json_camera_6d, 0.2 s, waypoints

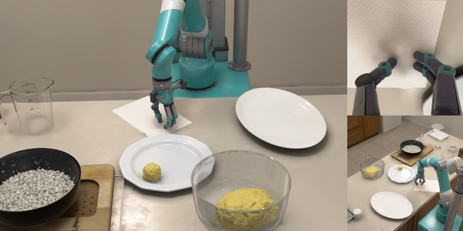R -29 19 1695, 3 86 52, 66 37 -65, 24, tips 0 -19 122, 10 19 123, -10 18 123. Camera 916, -3 -85 -52
{"arm": {"position": [-0.029, 0.019, 1.695], "rotation": [0.751, -0.361, 0.552, 0.659, 0.371, -0.654], "gripper": 0.024, "thumb": [0.000, -0.019, 0.122], "index": [0.010, 0.019, 0.123], "middle": [-0.010, 0.018, 0.123]}}

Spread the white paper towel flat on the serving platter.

{"arm": {"position": [0.010, 0.014, 1.705], "rotation": [0.577, -0.440, 0.688, 0.816, 0.268, -0.512], "gripper": 0.025, "thumb": [0.000, -0.021, 0.123], "index": [0.010, 0.018, 0.123], "middle": [-0.010, 0.018, 0.123]}}
